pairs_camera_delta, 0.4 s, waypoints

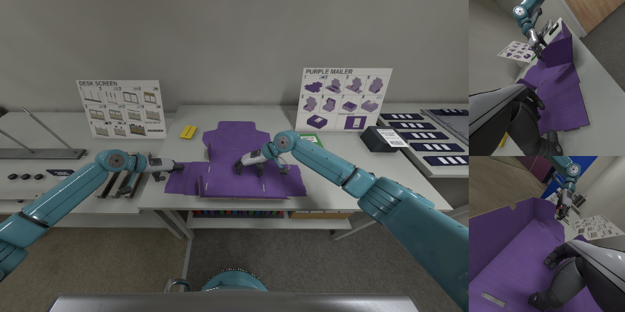R 62 72 650, -1 64 77, -98 -14 11, 61, tips 15 8 124, 21 84 125, 4 84 125. L -256 83 643, 2 51 86, -89 39 -21, 29, tips 15 -16 107, 16 -78 108, 6 -44 74. Base. Head 0 50. Camera 560, 0 -64 -76

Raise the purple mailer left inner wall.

R: position x=+5 y=+12 z=+12 rotation rx=-0.5 ry=+0.0 rz=-0.3 grip=-15 thumb thumb_x=-3 thumb_y=+11 thumb_z=+0 index index_x=+0 index_y=+0 index_z=+0 middle middle_x=+1 middle_y=-6 middle_z=+0 | L: position x=+8 y=+11 z=+15 rotation rx=-0.1 ry=-0.2 rz=+0.2 grip=+1 thumb thumb_x=+0 thumb_y=+0 thumb_z=+0 index index_x=+0 index_y=+0 index_z=+0 middle middle_x=-1 middle_y=+0 middle_z=-1 | base forward=+0 left=+0 turn_left=+0.0 | head pan=+0.2 tilt=+0.0
